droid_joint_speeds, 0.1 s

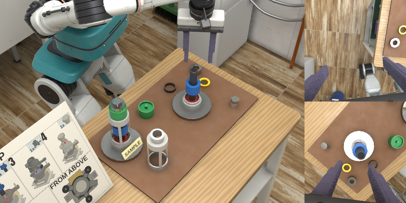R joints 128 17 -117 81 -53 84 -59, 488 -87 205, 0 0 -100, -93 -37 0, 60. L joints 121 45 -95 99 114 -103 55, 430 220 242, 0 0 -100, 0 -100 0, 128. Torso joints 302. Base. Camera 864 -1067 1191, -32 58 -75, 89 46 -2

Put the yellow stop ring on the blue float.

[-0.21, -0.41, -0.01, -0.13, -0.03, -0.25, 0.22, 0.53, 0.01, 0.01, 0.01, 0.00, 0.01, -0.01, 0.00, 0.00, -0.005, 0.000, 0.000, 0.00]
